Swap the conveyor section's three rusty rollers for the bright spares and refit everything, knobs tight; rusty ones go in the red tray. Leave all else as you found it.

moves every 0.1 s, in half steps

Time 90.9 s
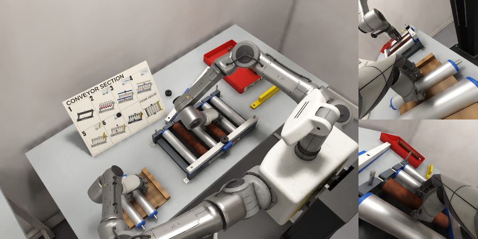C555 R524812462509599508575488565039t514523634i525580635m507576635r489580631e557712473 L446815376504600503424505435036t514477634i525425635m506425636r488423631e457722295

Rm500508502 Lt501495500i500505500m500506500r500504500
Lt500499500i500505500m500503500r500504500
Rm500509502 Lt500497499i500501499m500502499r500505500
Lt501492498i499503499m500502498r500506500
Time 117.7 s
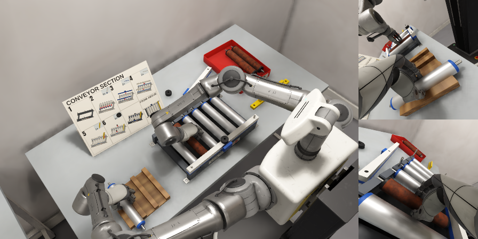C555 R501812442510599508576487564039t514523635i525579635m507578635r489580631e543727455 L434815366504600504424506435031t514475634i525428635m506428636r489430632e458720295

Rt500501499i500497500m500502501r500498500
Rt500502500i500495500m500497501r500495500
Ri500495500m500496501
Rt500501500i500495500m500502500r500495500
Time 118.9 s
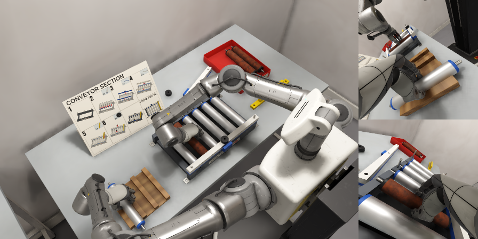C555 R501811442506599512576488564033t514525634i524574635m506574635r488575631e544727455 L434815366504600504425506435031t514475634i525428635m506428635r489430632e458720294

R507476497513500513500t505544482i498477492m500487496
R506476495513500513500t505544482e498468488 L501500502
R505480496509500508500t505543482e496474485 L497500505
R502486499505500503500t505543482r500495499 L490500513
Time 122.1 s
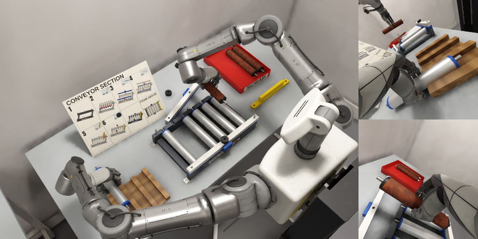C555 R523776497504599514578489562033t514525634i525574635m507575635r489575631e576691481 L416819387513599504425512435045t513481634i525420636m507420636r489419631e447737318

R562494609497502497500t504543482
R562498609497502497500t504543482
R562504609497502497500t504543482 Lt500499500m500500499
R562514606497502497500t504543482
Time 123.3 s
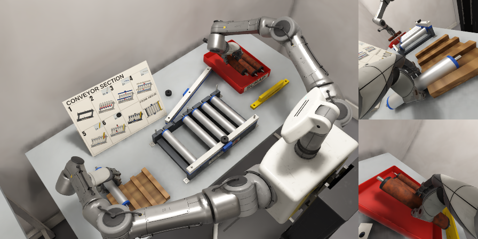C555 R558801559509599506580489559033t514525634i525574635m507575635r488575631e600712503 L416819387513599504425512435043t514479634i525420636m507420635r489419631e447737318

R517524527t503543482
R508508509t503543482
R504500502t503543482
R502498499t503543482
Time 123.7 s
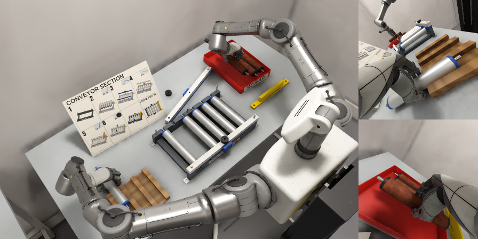C555 R559803562509599507579488560033t514525634i525574635m507575635r488575631e601715504 L416819387513599504425512435043t514479634i525420636m507420635r489419631e447737318

Rt503543482 L503496500
Rt503543482
Rt503543482i498477492r501494498
Rt503543482
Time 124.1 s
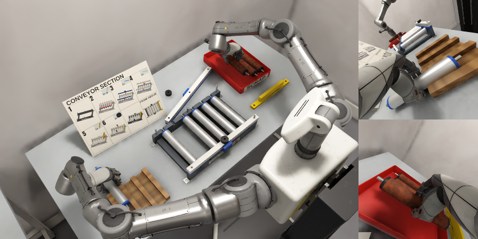C555 R559803562509599507579488560033t514525634i525574635m507575635r489575631e601715504 L416819387513599504425512435043t514479634i525420636m507420635r489419631e447737318

Rt503543482
Rt503543482
R502496496t503543482
Rt503543482
Rt503543482
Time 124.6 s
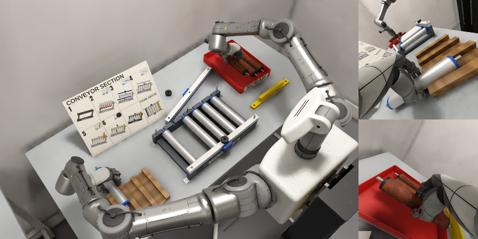C555 R558803561509599507579488560033t514525634i525574635m507575635r489575631e601715504 L416819387513599504425512435043t514479634i525420636m507420635r489419631e447737318

Rt503543482
R503496500t503543482 Lt500498500i499502500m500501500r500501500
Rt503543482 Lt501495500i499505500m500504500r500505500
Rt503543482 Lt501494500i500506500
Rt503543482 Lt500500499i500506500m500505501r500505500
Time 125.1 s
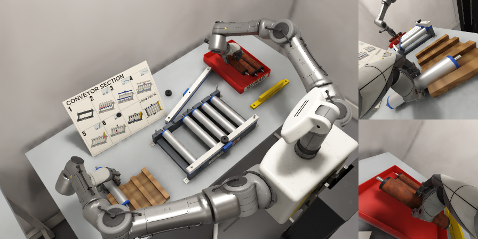C555 R558803561509599507579488560033t514525634i525574635m507575635r489575631e601715504 L416819387513599504425512435037t514476635i525424636m507423635r489423632e447737318

Rt503543482 Li500501499m500505500r500501500
Rt503543482 Lm500505500
Rt503543482 Lt501493499i500504499m500501499r500501500
Rt503543482 Lt502475495i499514497m500505498r500503499
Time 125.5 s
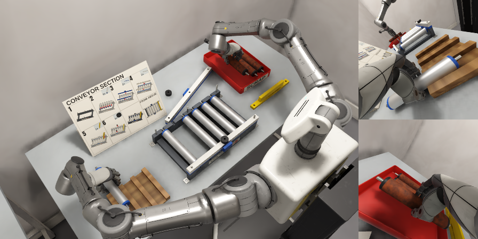C555 R558803561509599507579488560033t514525634i525574635m507575635r489575631e601715504 L416819387513599504425512435036t514477634i525426635m507425636r489425632e447737318

Rt503543482 Lt504461488i498522494m500509496r500506499
Rt502543482 Lt505457483i497525491m499512495r500507498
Rt502543482 Lt505457483i497526491m499513495
Rt502543482 L503488500t505458483
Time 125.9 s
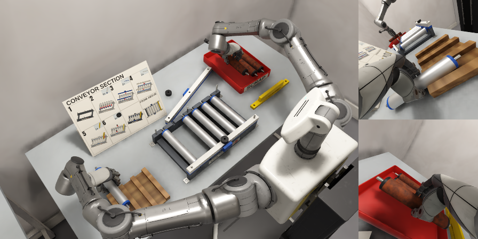C555 R558803561509599507579488560033t514525634i525574635m507575635r489575631e601715504 L416819387513599504425512435033t514475634i524426635m506426635r489426631e447737318

Rt502543482 L503474500t505458483
Rt502543482 L503452500t505457483
Rt502543482 L504432499t505458483
R506504498499500498500t502543482 L503432497t505458483
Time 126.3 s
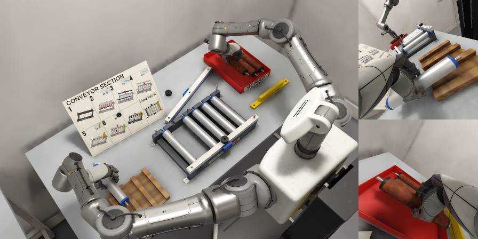C555 R558803561509599507579488560033t514525634i525574635m507575635r489575631e601715504 L416809387513599504425512435033t514475634i524426635m506426635r489426631e447733316

R506516498t502543482 L503448497t505457483
R502534499t502543482 L503468500t504457483
R502546499502500499500t502543482 Lt504457483
R504550499t502543482 L503494500t504457483
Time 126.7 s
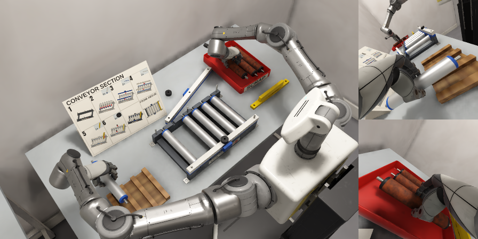C555 R559812561511599507579487560033t514525634i525574635m507575635r489575631e599720505 L415804387513599504425512435033t514475634i524426635m506426635r489426631e448730315

R504544499t502543482 Lt504457483
R503532497t502543482 Lt504457483
R503520497t502543482 Lt504457483m500512496
R503508497t502543482 Lt504457483
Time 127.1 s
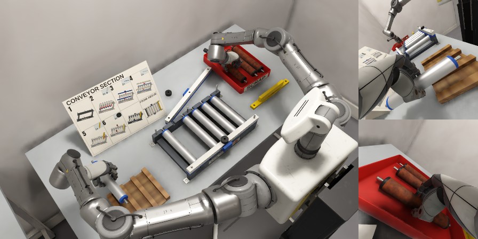C555 R559819561511599507579487560033t514525634i525574635m507575635r489575631e597726505 L416804387513599504425512435033t514475634i524426635m506426635r489426631e448730314

Rt502543482 Lt504457483
Rt502543482 Lt504458483
Rt502543482 L503494500t504458483
R504500499t501537486i498480494m499489496r500495499 Lt504457483
Rt500516496i499492498m500495498r500498500 L512486506t504457483
R504498499t500499500i500501500m501500500r500501500 L525474516501500502500t504457483
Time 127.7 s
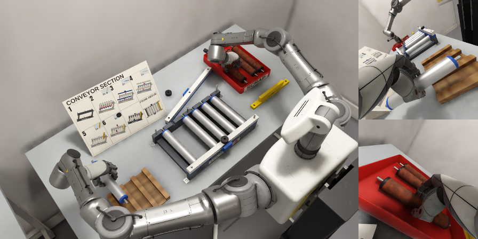C555 R559819561511599507579487560034t514525634i525574635m506575635r489575631e597726505 L416804387513599504425512435033t514475634i524426635m506426635r489426631e448730314

Rm500501500 L546452532503500503500t504457483
R503496500i500501500r500501500 L568434546503502503500t504457483e507466492
R504484499t500501500m500501500r500501500 L585428558505502503500t503457483e506462495
R504470499t500499500i500502500m500502500r500502500 L593432564505500503500t503457483
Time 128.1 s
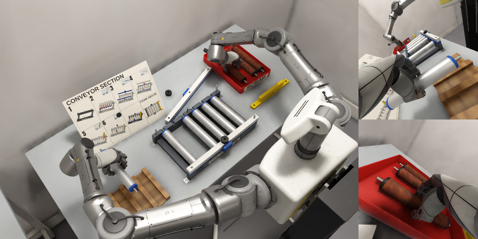C555 R559818561511599507579487560038t514522634i525576636m507577635r489577631e597725505 L429793397510599506424512436033t514475634i524426635m506426635r489426631e450723311

R503450495500498500500t500497500i500504500m500504500r500504500 L598446568505500503500t503457483
R506436488498492501500i500503500m500503500r500502500 L600462571505502503500t503457483
R515428465497476503500t500499500i500501500m500501500 L606478574507502502500t503457483
R528426436495456504500t500502500i500499500m500498500r500499500 L607488576508500504500t503457483e489502532
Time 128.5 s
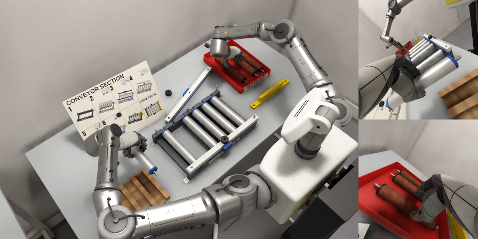C555 R560806558509599507574488566043t514520634i525580636m507580635r489580631e604713505 L449785412507599509424511437033t514475634i524426635m506426635r489426631e450720313

R538424416494442505500 L611494575507500505500t503457482e487502544
R539422407494436505500t500502500 L611496575507502505500t503457482e484506554
R539422407493436503500 L607504576507502502500t503458482e482516563
R537424409490436500500t500501500 L604514575507500502500t503458482e482518571
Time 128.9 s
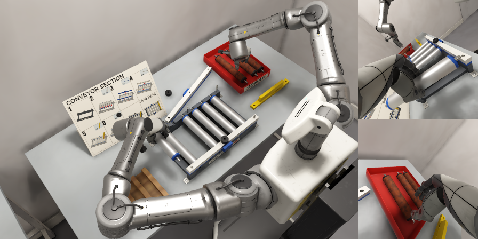C555 R567789539502600507538493592040t514522634i525579636m507578635r489579631e627692502 L471785428504599512423511437033t514475634i524426635m506426635r489426631e447721323

R535426410490438500500 L604524575508500504500t503458483e484520579
R534430414490442500500 L603532574508502504500t503458483e487522590
R527446435492454499500 L590544561505502503500t503458483r500505499
R519464457494470499500e555490482 L573556549505500503500t503458483
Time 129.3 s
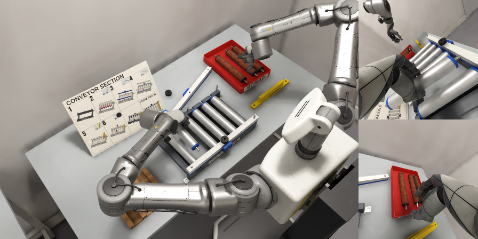C555 R573776522500600502498498600039t514523634i525579636m507578635r489579631e651684495 L492793443502599515422511438033t514475634i524426635m506426635r489426631e444726340

R508480478494484499500e525494490 L542556530t503458483
R502492490497494500500 L518546509t502458483r500506499
L502528499t502458483
L500510497t502458483
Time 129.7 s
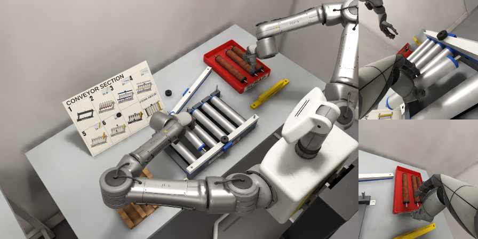C555 R574773520500600501490499600039t514523634i525579636m507578635r489579631e655683493 L497803447501599517422511438033t514475634i524426635m506426635r489426631e444732347

Lt502458483
R503498497 Lt502458483
Lt502458483
Lt502458483m500512496
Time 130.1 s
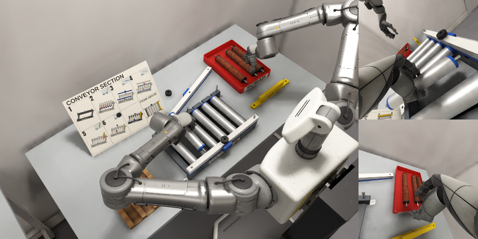C555 R574773519500600500490500600039t514523634i525579636m507578635r489579631e655683493 L497803447501599517422511438033t514475634i524426635m506426635r489426631e444732347

Lt502458483i498527490
Lt502458483
Lt502458483r500507498
L499498496t502458483i497526490
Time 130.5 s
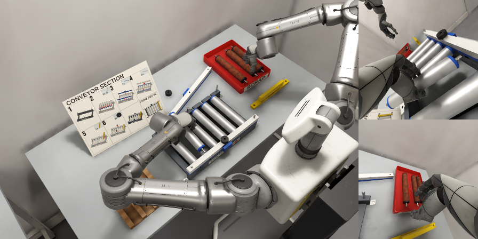C555 R574773519500600500490500600039t514523634i525579636m507578635r489579631e655683493 L497803447501598517422511438033t514475634i526427635m507426635r489425632e444732347

Lt502458483
Lt502458483
L503496497t502458483
Lt502458483
L503500497t502458483
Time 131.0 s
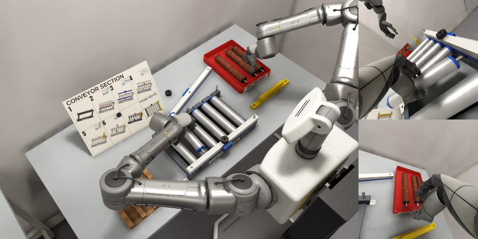C555 R574773519500600500490500600039t514523634i525579636m507578635r489579631e655683493 L497803447501598517422511438033t514475634i527427635m507426635r489425632e444732346

L501506494501496502500t502458483
L501510492504494502500t502458483
L505512491t502458483
L507512489t502458483m499511496
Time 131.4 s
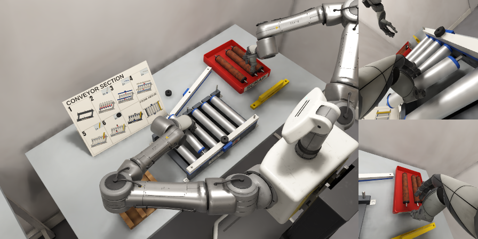C555 R574773519500600500490500600039t514523634i525579636m507578635r489579631e655683493 L497806446500598519424512437033t514475634i527427635m507426635r489425632e444735344

L510508490t502457483
L511504488t502458483i495526490
L510500490t502458483
L508496494t503458483
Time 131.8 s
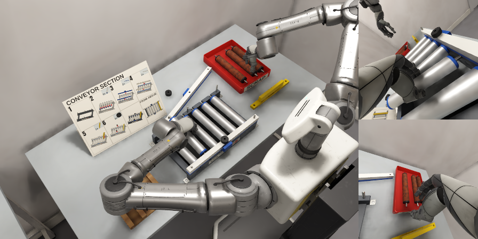C555 R574773519500600500490500600039t514523634i525579636m507578635r489579631e655683493 L499808444500598519424512437033t514475634i524427635m507426635r489426631e444736343

L507496499t502458483
L510496502t502458483r500506499
L511496504t502458483
Lt502457483
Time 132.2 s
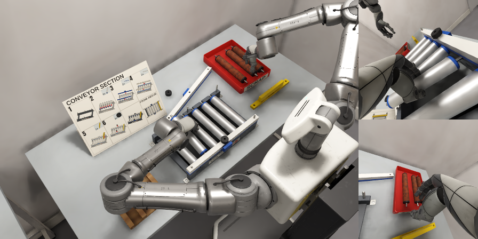C555 R574773519500600500490500600039t514523634i525579636m507578635r489579631e655683493 L500808445500598519423512437033t514476634i525427635m507426635r489425632e444737344

L502496496t502457483r500507498
L498496491t502457483
Lt502457483
L501496494t502457483
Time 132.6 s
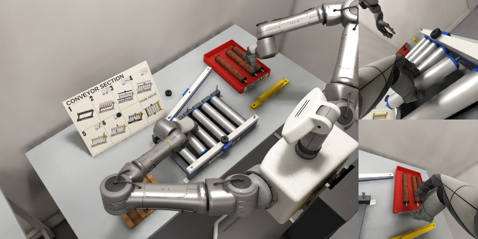C555 R574773519500600501490500600039t514523634i525579636m507578635r489579631e655683493 L500808444500598519423512437033t514475634i524427635m507426635r489426631e444737344

Lt502457483m500511497
Lt502457483
Lt502457483
Lt502457483
L505498496t502457483
L508498491499500498500t502457483
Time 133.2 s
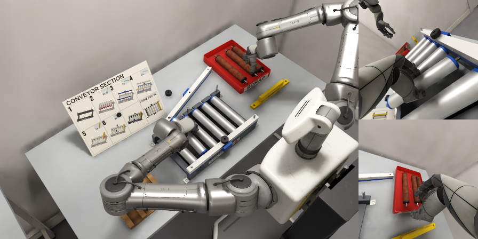C555 R574773519500600500490500600039t514523634i525579636m507578635r489579631e655683493 L500808444500598519424512437033t514475634i524427635m507426636r489426631e444737343

L512500486t502457483
L512500486t502457483
L511500488t502457483m499511496
L506502495496500498500t502457483
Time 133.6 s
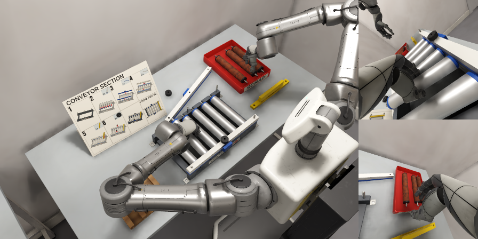C555 R574773519500600500490500600039t514523634i525579636m507578635r489579631e655683493 L501808441500598518424512437033t514475634i524427635m507426636r489426631e443738342

L503506497492500493500t502457483
L500510497491498492500t502457483
L499510498491498492500t502457483
L500508500491500492500t502457483
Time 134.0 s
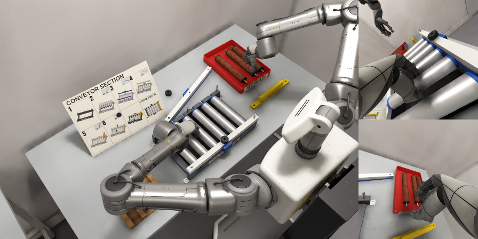C555 R574773519500600500490500600039t514523634i525579636m507578635r489579631e655683493 L502811441506599512425512436033t514475634i524427635m506426636r489426631e444737344

L501506502493500495500t502457483
L503506500495502497500t501458483
L503504500496502498500t501458483
L502502499t501457483
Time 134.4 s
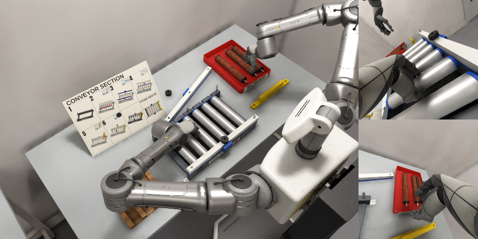C555 R574773519500600501490499600039t514523634i525579636m507578635r489579631e655683493 L502812441509599509424512436032t514476634i524427635m506427635r489426631e444737347

L502502499497498500500t501457483m500510497
Lt501457483
L502502499t501457483
Lt501457483
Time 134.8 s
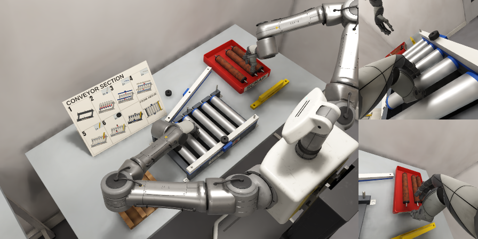C555 R574773519500600501490499600039t514523634i525579636m507578635r489579631e655683493 L502812441510599508424513436032t514475634i524427635m507427636r489426631e444737347

Lt501457483
L502504499t500473492i499516495m500506498r500504499
Lt500495499i500503499m500501499r500501500
L502502499t500501500i500499500m500499500r500499500
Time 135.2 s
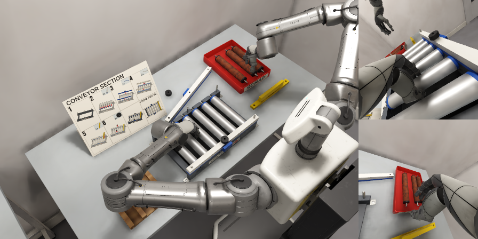C555 R574773519500600501490499600039t514523634i525579636m507578635r489579631e655683493 L502812441510599508424513436034t514477634i525426635m507427636r489425632e444737347

hold
Li499499500m500498500r500499500
Lt500500499m500497500r500499500
Lt500503499i500496500m500494500r500496500
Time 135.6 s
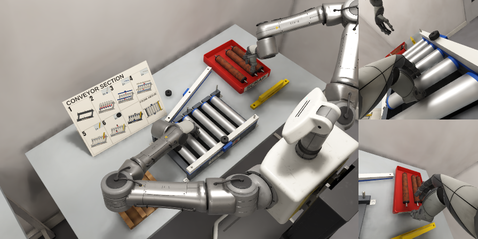C555 R574773519500600501490500600039t514523634i525579636m507578635r489579631e655683493 L502812441510599508425513436036t514477634i524425635m507427636r489424632e444737347

Lt499506499i500493500m500489499r500493500
Lt499509500i501491500m500485499r500492500
Li500495500m499483500r500495500
Lm499482501
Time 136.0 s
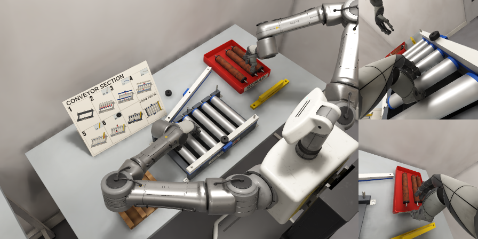C555 R574773519500600501490499600039t514523634i525579636m507578635r489579631e655683493 L502812441510599508425513436042t514478634i525416635m507425633r489416632e444737347

Lt498510500m499481502
Lm499481502
Lt498511500m499481503
Lm500481503
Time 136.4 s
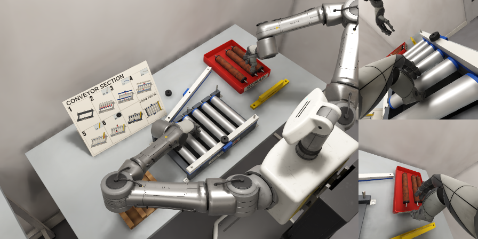C555 R574773519500600501490499600039t514523634i525579636m507578635r489579631e655683493 L502811441510599508425513436046t514480634i524416635m506419633r489416632e444737346

Lt498510500m500482503
L502506499t498511500m500482503
L502494499m500482503e501488507
L503476500
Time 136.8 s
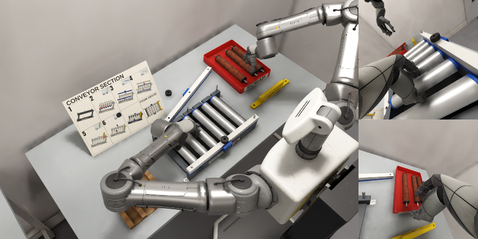C555 R574773519500600501490500600039t514523634i525579636m507578635r489579631e655683493 L501809441510599508425513435054t513484634i524416635m506411636r489416632e444735346

L503446500498498501500
L501422507498488501500t499505501m500493501
L493408526498464501500t501496500m500509499
L487418544498442501500t501492500m500514498
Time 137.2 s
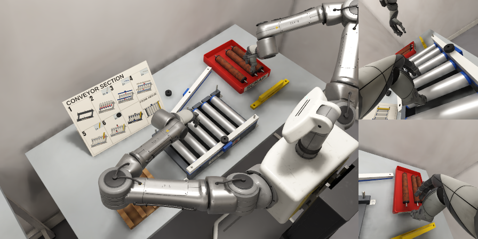C555 R574773519500600501490499600039t514523634i525579636m507578635r489579631e655683493 L500793445508599508437511423060t512488634i524416635m506407637r489416632e444727345

L484448557498428501500m500512498
L483474562500422500500t501496500m500506499
L481490566501418502500
L480496567501414502500m500501500
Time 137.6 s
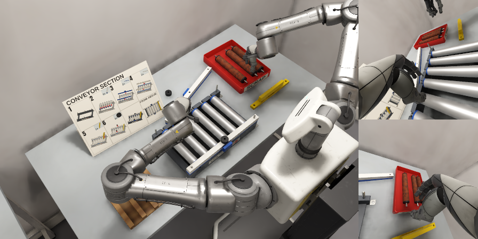C555 R574773519500600501490500600039t514523634i525579636m507578635r489579631e655683493 L496788459502600509490509401051t513483634i524416635m506416635r489416632e444733352

L482498571501412502500e516548600
Re497504500 L486500578501414502500e528534621
L490500590500414503500e543524640
L496498603500418503500
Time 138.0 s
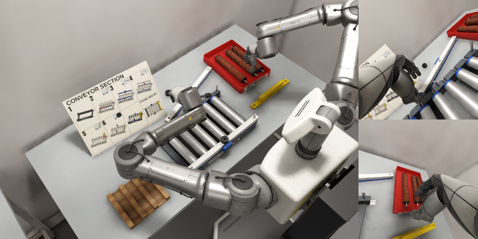C555 R574773519500600501490499600039t514523634i525579636m507578635r489579631e655683493 L492788477497600508550508414050t513482634i524416635m506416635r489416632e449741376

L506500613500430503500
L517500617500444503500
L526500615498460501500
L532510610498472501500e597502612
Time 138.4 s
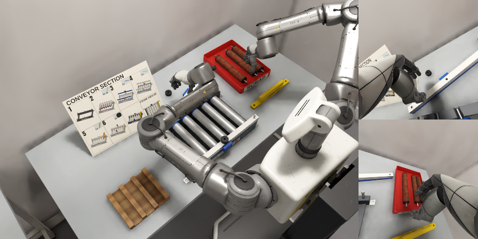C555 R574773520500600500490500600039t514523634i525579636m507578635r489579631e655683493 L495788499495600505577507436050t513482634i524416635m506416635r489416632e467743405

L533532602500482503500e596510595
L528558586501486502500e588530571
L519582559e568548546
L511588532503496500500e547550526
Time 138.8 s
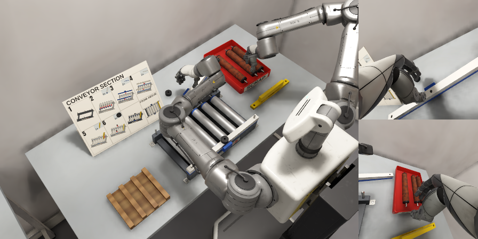C555 R575773520500600500490500600039t514523634i525579636m507578635r489579631e655683493 L501802518495600503583506445050t513482634i524416635m506416635r489416632e484747420

L504570512
L501542502
L500522497
L499508496501500502500
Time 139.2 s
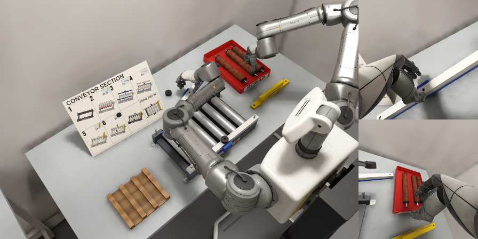C555 R574773519500600501490500600039t514523634i525579636m507578635r489579631e655683493 L501810519494600504584507446050t513482634i524416635m506416635r489416632e488753422

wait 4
L499498496
hold
hold
L497514497
